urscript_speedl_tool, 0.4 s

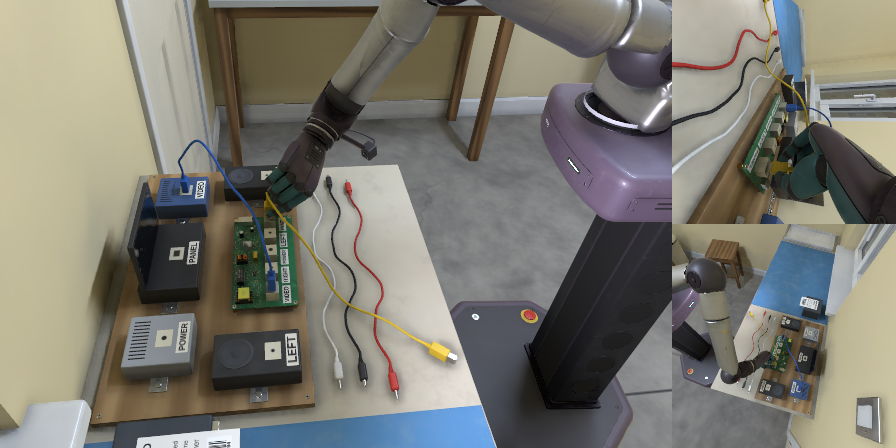R -90 590 684, -70 71 -13, 9 -10 -99, 3, tips 12 35 124, 16 60 126, 6 45 62, -10 43 56, -22 42 51. Base. Camera 656, 2 68 74, 100 -3 0

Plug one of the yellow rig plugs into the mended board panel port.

speedl(in_tool([0.006, -0.003, 0.005, -0.03, 0.00, 0.05]), a=5)
rq_move(255)
set_thumb([0.000, 0.000, 0.000])
set_index([0.000, 0.000, 0.000])
set_middle([0.000, 0.000, 0.000])
set_ring([0.000, 0.000, 0.000])
set_little([0.000, 0.000, 0.000])
set_base([0.000, 0.000, 0.000])
